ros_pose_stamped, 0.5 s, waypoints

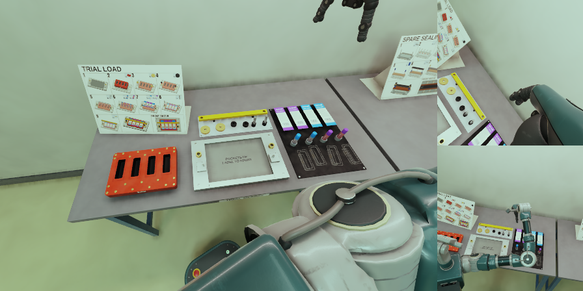R 366 -509 1363, 0 0 -100, 100 0 0, 96, tips 15 -12 123, 23 106 124, 6 106 125, -10 40 67, -21 39 60. Base. Head -30 56. Camera 112 -42 1540, 48 -27 -83, -50 -87 0
pose: {position: {x: 0.3657, y: -0.5093, z: 1.3633}, orientation: {x: -0.707, y: -0.708, z: 0.000, w: 0.001}}
gripper: {position: 0.0960}
thumb: {thumb_x: 0.0151, thumb_y: -0.0123, thumb_z: 0.1230}
index: {index_x: 0.0232, index_y: 0.1055, index_z: 0.1243}
middle: {middle_x: 0.0059, middle_y: 0.1063, middle_z: 0.1253}
ring: {ring_x: -0.0098, ring_y: 0.0400, ring_z: 0.0674}
little: {little_x: -0.0212, little_y: 0.0391, little_z: 0.0604}
base: {forward: 0.0000, left: 0.0000, turn_left: 0.000}
head: {pan: -0.521, tilt: 0.979}

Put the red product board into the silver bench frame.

pose: {position: {x: 0.4769, y: -0.4347, z: 1.2205}, orientation: {x: -0.582, y: -0.811, z: 0.041, w: 0.038}}
thumb: {thumb_x: 0.0149, thumb_y: -0.0120, thumb_z: 0.1231}
index: {index_x: 0.0231, index_y: 0.1057, index_z: 0.1242}
middle: {middle_x: 0.0060, middle_y: 0.1063, middle_z: 0.1253}
ring: {ring_x: -0.0097, ring_y: 0.0404, ring_z: 0.0662}
little: {little_x: -0.0214, little_y: 0.0394, little_z: 0.0593}
base: {forward: -0.0001, left: -0.0001, turn_left: 0.000}
head: {pan: -0.518, tilt: 0.977}
